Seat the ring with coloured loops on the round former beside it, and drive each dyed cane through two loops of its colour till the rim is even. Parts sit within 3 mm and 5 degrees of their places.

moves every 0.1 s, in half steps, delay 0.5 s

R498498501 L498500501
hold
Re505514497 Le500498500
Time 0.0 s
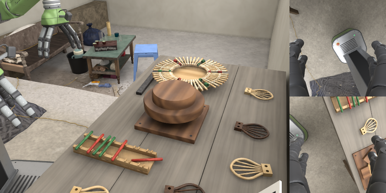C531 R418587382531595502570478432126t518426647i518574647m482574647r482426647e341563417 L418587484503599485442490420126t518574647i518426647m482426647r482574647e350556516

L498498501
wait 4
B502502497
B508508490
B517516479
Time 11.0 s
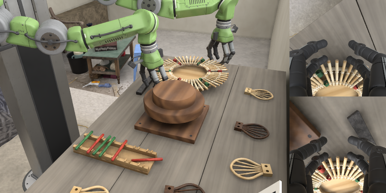C531 R506623475511599507446500584039t518472647i518528647m482527647r482472647e423566457 L581621524501600501554500416040t518528646i518472646m482471646r482527646e503557528

R497418470502494499500 L476426465497494504500
R494426450501494497500m500502500 L468436447499494503500
R487448431499492498500r500501499 L460456431499492503500
R483468419500490500500 L455476420497492504500
R481484414502490499500 L455492415497492504500
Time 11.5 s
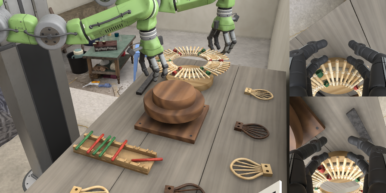C531 R506609474511599507446500584039t518472647i518528647m482527646r482471647e424561457 L580607523501600501555500416040t518528646i518472646m482472647r482528646e502554527

R482492413502492499500r500502500e487488469 L455500415497490504500r500501500e490508478
R482496413500492500500 L455502415497490504500
R481496416499490498500m500502501 L455502415499492503500
R479498415499490498500 L453504416497492504500
R481494414499492498500 L453502416497490504500
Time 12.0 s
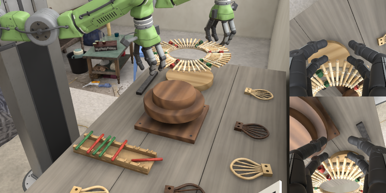C531 R502596453511599508440500580039t518472647i518528647m482528646r482472646e420555449 L572595507502600501560500420040t518528646i518472646m482472647r482528647e498551520

R481498414500492500500 L454502414497490504500
R483498415500490500500 L454500414499492503500r500500499
R483498419500490500500 L455500420499492503500
R483496428499492498500 L457502425496492502500m500502499
R486496440499494498500r500501501 L462502436496492502500
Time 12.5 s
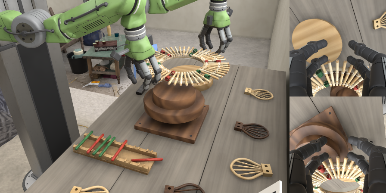C531 R497596431511599509435500576039t518472647i518528647m482528647r482472646e417554443 L564595489501600501565500424040t518528646i518472646m482472647r482528647e493554513

R489496454501494497500 L468500447
R494498470 L476498459499496503500
R496498482500496500500m500501500r500501500 L481498469m500502500r500500501
R500498496 L484498481496498502500
R502496504 L488498488
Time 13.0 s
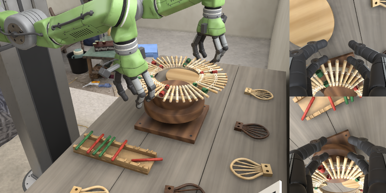C531 R491597407510599509431500572039t518472647i518528647m482528647r482472646e417552434 L555596470501600501570500429040t518528646i518472646m482472647r482528646e489555505

Rr500501499
hold
hold
R502510513 L492510493
R501522515502500499500 L495524494
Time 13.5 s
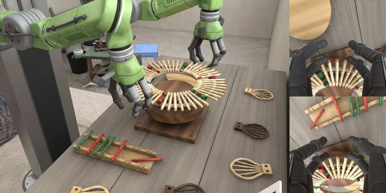C531 R490597399509599509429500570039t518472647i518528647m482528647r482472647e417550430 L551596463501600501572500430040t518528646i518472646m482472647r482528647e487556501

R502532514 L493532495
R503538510e499516503 L490536494m500503499
R503534510e499510503 L490536494
R503528510 L491530491
R503518510 L491520491r500500499
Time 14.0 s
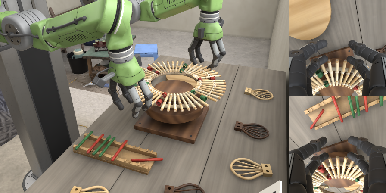C531 R489599400509599509429500571039t518472647i518528647m482528647r482472646e417552430 L552599464501600501572500430040t518528646i518472646m482472647r482528647e487557501

R502512508 L490514494
R498506505 L495506498
R490500498t500497500i500503500m500504501r500498500 L500502504t500503500i500497500m500499500r500504500
R474492488494498496500m500505500 L507500514498496501500t500509500i500491500m500492500r500510500
R456484477486500498500m500503500r500497500 L514498524498492501500t500514500i500486500m500484500r500515500
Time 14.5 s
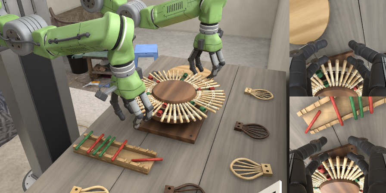C531 R489608400509599509429500571039t518472647i518528647m482528646r482472646e416555431 L552607464501600501571500430040t518528646i518472646m482472647r482528647e487562502

R438474477476500501500e453514523 L510496526497486499500t500517500i500483500m500481500r500516500e510496506
R428470479468496502500m500499500 L506496522494478496500t500517500i500482500m500481500r500517500e498508514
R425468487467496505500e446524535 L501498520492474497500t500516500i500483500m500483500r500516500e497506508
R427466495468496511500t500503500i500497500m500497500r500503500 L501498520493474499500
R432468502468496516500t500508500i500491500m500492500r500508500 L501498515493474499500
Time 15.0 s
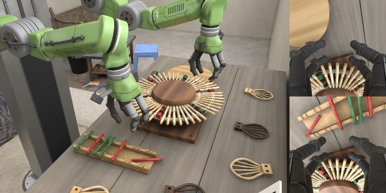C531 R484607397511599504429504570044t518470647i518530647m482532647r482470646e411556433 L554609466499600499573500432056t518536647i518465647m482465646r482537646e488563503

R437470504469496519500t500512500i500488500m500488500r500512500 L501498515493474499500
R442470508471496523500t500511500i500488500m500487500r500512500 L499500516493474499500
R446472513474496524500t500504499i500493498m500493498r500506499 L498498514493474499500
R452476516475496527500t500514495i500479492m500479492r500520493 L498498514493474499500
R460480517479496530500t500501500i500499500m500499500r500501500 L497498512492474502500
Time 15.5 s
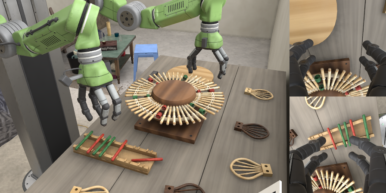C531 R465599393505597475426521564039t518473647i518527647m482529647r482472646e396560442 L555608471502600493587495451098t518557647i518443647m482443647r482557646e486565508

R471484518484494532500t500508497i500490496m500489496r500511496e511506504 L495498513492474502500e501502506
R481494516492492530500t500495503i500508504m500507504r500493504e516500501 L496500515492474502500
R494514510509490518500r500495503 L496500515492476502500
R501530502522490505500t500495502m500507503r500493503 L495498513492476502500
R502536495528490493500 L493496512492474502500
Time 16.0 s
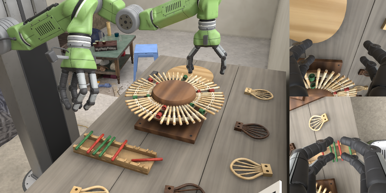C531 R452592395488588454419519556004t518488644i518509643m482510643r482490643e390560447 L555608475505599488596492472099t518558647i518443647m482442647r482557646e484568511

R500536491529490486500 L494496514492474502500
R496536491529492482500 L494498514493476503500
R492536493528492480500 L494498514491476504500
R490536494527494478500 L492500515491474504500
R488538494527494478500 L491498513491476504500
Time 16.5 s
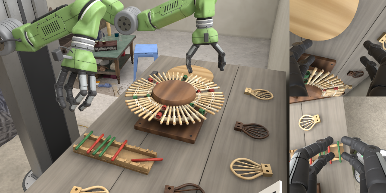C531 R450596398480589459412502548015t518484646i518515647m482515647r482484647e392562446 L555608478507598481600493499099t518558647i518443647m482442647r482557646e481571515

R488536497524494480500 L491496513493478503500
R488532497519494484500 L490498511495482503500
R490530498513494489500 L490498507495488503500
R493526499507496492500 L492498502496492502500
R496514500
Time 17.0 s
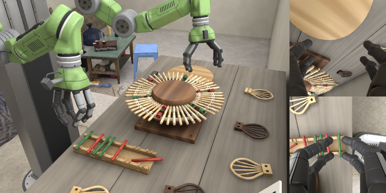C531 R449607396500599484410507543015t518484646i518515647m482516647r482484647e387570446 L553608482509596475597497523099t518558647i518443647m482442647r482557646e478575519

Le503512501
hold
hold
R503520501
R507538501501498502500
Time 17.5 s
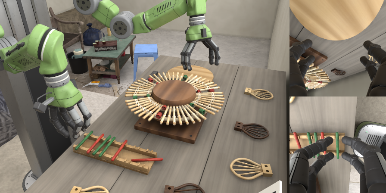C531 R447614396510599495409511541015t518484646i518515647m482516647r482484647e385575447 L551608483510595472594500534099t518558647i518443647m482442647r482557646e476576520

R507544501
R504542500
R500530500
R498516501
R498506501
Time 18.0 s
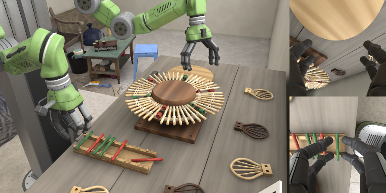C531 R448617396510599496409511540015t518484646i518515647m482516647r482484647e385575447 L551608483510595472594500534099t518558647i518443647m482442647r482557646e476577520

R498502501
Ri500501500
Rt500502500i500497500m500497500r500503500
Rt500504500i500495500m500495500r500505500
Rt500504500m500495500r500505500
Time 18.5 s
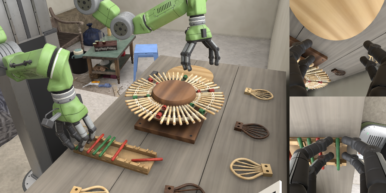C531 R449626396509599496409510540015t518484646i518515647m482516647r482484647e385579447 L551608483510595472594500534099t518558647i518443647m482442647r482557646e476577520

Rt500504500i500495500m500495500r500506500
Rt500504500i500495500m500495500r500506500
Rt500504500i500495500m500499500r500501500
Rt500502499i500495498m500495498r500505498
Rt500506496i500489494m500489494r500511494
Rt500510495i500484492m500483492r500517492
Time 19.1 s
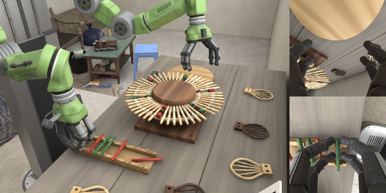C531 R449626396509599496409510540007t518488646i518511647m482511647r482488647e385579447 L551608483510595472594500534099t518558647i518443647m482442647r482557646e476577520

Ri500485492
R498496501m500485493
R499486503 L497500499
R498476505500502500500i500486493 L496500497
R499468512498508501500 L497500495499500498500
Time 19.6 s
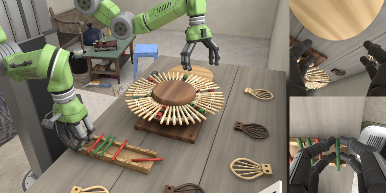C531 R449626396509599496409510540003t518490646i518509646m482509646r482490647e385579447 L551608483510595472594500534099t518558647i518443647m482442647r482557646e476577520

R504460518499516503500 L497500493
R508462525499526503500 L494500492
R510466531499534503500 L494500492
R511472532499536503500 L494500492
R514478533499536503500 L496500491
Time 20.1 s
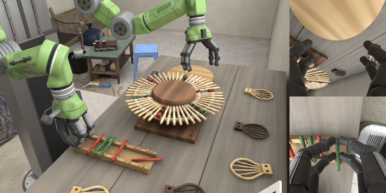C531 R449622397509599495409510541003t518490646i518508646m482509646r482491647e385578447 L551608483510595472594500534099t518558647i518443647m482442647r482557646e476577520

R514482533501538502500 L495500489
R513484531501538502500 L493500490
R513486531503536501500 L494500492
R514488533503536501500e513486498 L494500492
R515490535504536500500e509476500 L493498490e501506497
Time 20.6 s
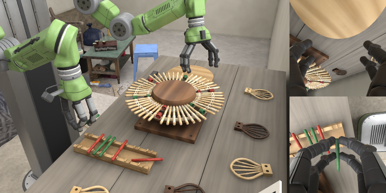C531 R452613405504600491426509567003t518490646i518508646m482509646r482491647e386575447 L550609480510595472594500534099t518558647i518443647m482442647r482557646e475578519

R515490535506536499500e509478500 L493498490
R515492535508536498500e506480499 L494500492e501504497
R515492535508536498500e508482498 L494498492
R512494534508532498500e507486501 L494500492e499500498
R513494531506526499500e507490501 L495500494e503504496
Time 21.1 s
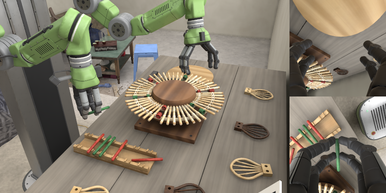C531 R456609413500600492452507587003t518490646i518508646m482509646r482491647e388573447 L549609478510595472594500534099t518558647i518443647m482442647r482557646e475578519

R510498526504520500500e507496501 L496500495e504504498
R507498519502512499500e508502498
R503498510502506499500e504502500
Re504500498
hold
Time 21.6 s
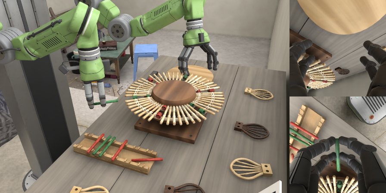C531 R461608423499600499484501599003t518490646i518508646m482509646r482491647e391567447 L548609475510595472594500534099t518558647i518443647m482442647r482557646e475579517

hold
R512500501499502498500t500513494i500482491m500481491r500520490 L497498499
R526502503499504498500i500481490m500480490r500521489
R533502504
R536500505
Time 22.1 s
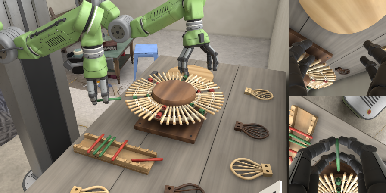C531 R462608426499600500490500600003t518490646i518508646m482509646r482491647e391567447 L548609475510595472594500534099t518558647i518443647m482442647r482557646e475579517

R531498505
R524498504
R519498502
R517498503
R517498503 L498498501
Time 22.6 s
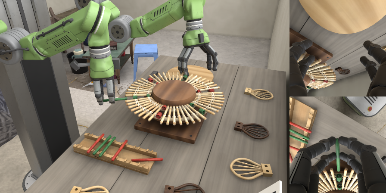C531 R469608427500600500492500600002t518490646i518508646m482509646r482491646e398568445 L548609475511595472594500534099t518558647i518443647m482442647r482557646e475579517

R516498501
R512498501
hold
hold
hold
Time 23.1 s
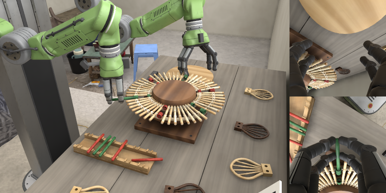C531 R475608427500600500492500600002t519490646i518508646m482509646r482491646e403568445 L547609475511595472594500534099t518558647i518443647m482442647r482557646e475579517

R501498502t500507497i500490496m500490496r500511496
R498498501499500498500t500499500i500499500m500499500r500501500
R496498500500500491500i500501500m500501500r500499500
R491498500501500484500t500499500i500501500m500501500r500499500
R485496501503498474500t500498499i500502499m500502499r500498499
R479494499504498467500t500497499i500502499m500502499r500498499
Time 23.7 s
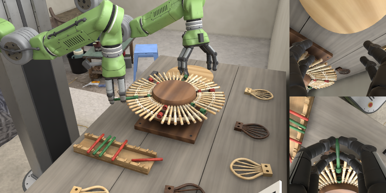C531 R476608427500600500492500600002t519490646i518509646m482509646r482491646e404568444 L548609475511595472594500534099t518558647i518443647m482442647r482557646e475579517

R475494499503498465500t500497500i500503500m500503500r500497500
R471496501502498463500i500504500m500504500r500496500
R472498511502498463500t500499501
R476498520503498465500m500502500r500498500
R491496518503500479500i500502501
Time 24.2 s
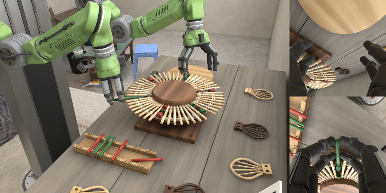C531 R474608427515599501491500600008t519487646i518511646m482511646r482488646e397572445 L548609475510595472594500534099t518558647i518443647m482442647r482557646e475579517

R503498510
R513500505
R517500503
R521498501t500499500
R522496500
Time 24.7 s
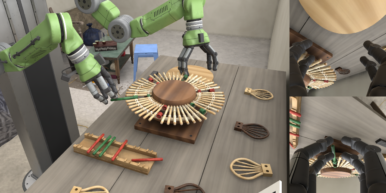C531 R469606430546589504490500599014t519485646i518515646m482515646r482484646e375581452 L548609475510595472594500534099t518558647i518443647m482442647r482557646e475579517

R525494501
R530496503t498498501
R533498504
R533498504t498497502
R530498503
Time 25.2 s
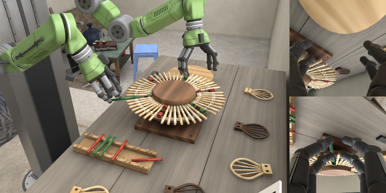C531 R473606431546589505490500600015t520485646i518516647m482515646r482484646e378582451 L548609475511595472594500534099t518558647i518443647m482442647r482557646e475579517

R529498504
R530498503
R530498503t498496502
R521500503t498495502
R516500501
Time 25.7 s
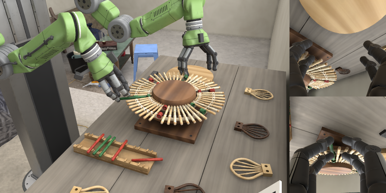C531 R480606431546589504491500600015t519485646i518516647m482515646r482484646e384582449 L548609475511595472594500534099t518558647i518443647m482442647r482557646e475579517

R516500501t497494502r500498501
Rt496494502
R514500502r500498502
R501500502t496493502
R485500501t495493502r500497502 L502502504
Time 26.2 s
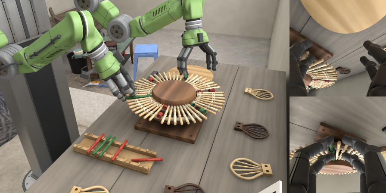C531 R484606432546589504491500600014t520486646i518516647m482515646r482485646e388582448 L547609475511595472594499534099t518558647i518443647m482442647r482557646e475579517

R468500489499496498500r500498501 L492502511501496502500
R453498476496492500500t498498501r500499500 L476502518502490504500
R450496462490484503500t502503499r500501499 L452498521504486503500
R460496450483476506500t503505499e496484502 L436496520505484502500e474512506
R474500446480472510500 L427496515508482503500
R486502447480470510500 L422498509509480505500
